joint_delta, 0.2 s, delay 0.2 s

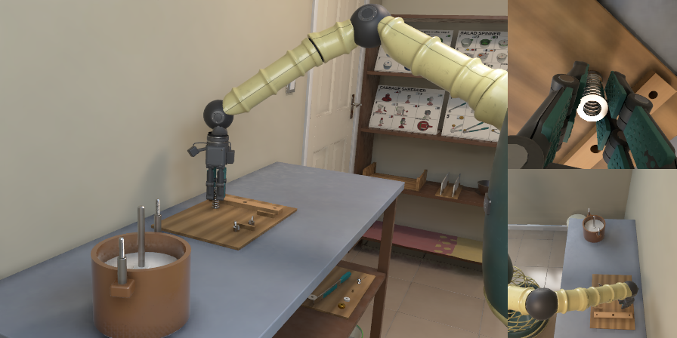R joints 121 25 24 79 -43 -54 7, 883 -313 56, 1 0 -100, 24 -97 0, 20. Torso joints 643. Base. Camera 338 980 484, 31 -92 -24, -94 -33 4

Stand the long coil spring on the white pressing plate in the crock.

R516500499504505489499480 B500500500
